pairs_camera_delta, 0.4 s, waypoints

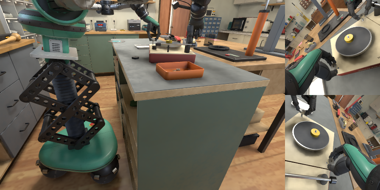R 247 -269 750, -3 88 47, 30 -44 85, 17, tips 15 31 124, 23 64 126, 6 61 126, -10 43 56, -22 42 51. L 70 -367 926, -1 87 50, -98 8 -15, 18, tips 15 -30 124, 24 -63 125, 6 -61 125, -10 -43 56, -22 -42 51. Base. Camera 1057, 1 -88 -47

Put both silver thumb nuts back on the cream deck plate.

R: position x=+0 y=+7 z=+4 rotation rx=-0.2 ry=+0.2 rz=-0.4 grip=-14 thumb thumb_x=+2 thumb_y=+24 thumb_z=-9 index index_x=-2 index_y=-16 index_z=-5 middle middle_x=+0 middle_y=-10 middle_z=-4 ring ring_x=+0 ring_y=+0 ring_z=+0 little little_x=+0 little_y=+0 little_z=+0 | L: position x=-1 y=+9 z=+4 rotation rx=-0.1 ry=+0.0 rz=+0.0 grip=-15 thumb thumb_x=+1 thumb_y=-22 thumb_z=-7 index index_x=-2 index_y=+12 index_z=-4 middle middle_x=+0 middle_y=+11 middle_z=-5 ring ring_x=+0 ring_y=+0 ring_z=+0 little little_x=+0 little_y=+0 little_z=+0 | base forward=+0 left=+0 turn_left=+0.0
